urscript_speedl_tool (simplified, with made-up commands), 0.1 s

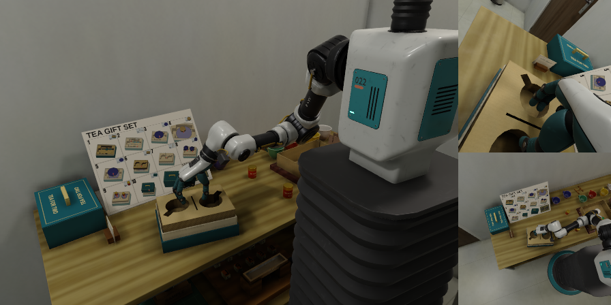R -127 556 837, 0 100 1, -98 0 -19, 50, tips 15 14 125, 24 79 125, 6 79 125, -10 40 66, -22 39 60. Base. Camera 673, -1 43 90, 100 3 0

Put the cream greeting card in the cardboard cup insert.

speedl(in_tool([0.005, 0.007, 0.004, 0.00, 0.00, 0.00]), a=5)
rq_move(122)
set_thumb([0.000, 0.000, 0.000])
set_index([0.000, 0.000, 0.000])
set_middle([0.000, 0.000, 0.000])
set_ring([0.000, 0.000, 0.000])
set_little([0.000, 0.000, 0.000])
set_base([0.000, 0.000, 0.00])
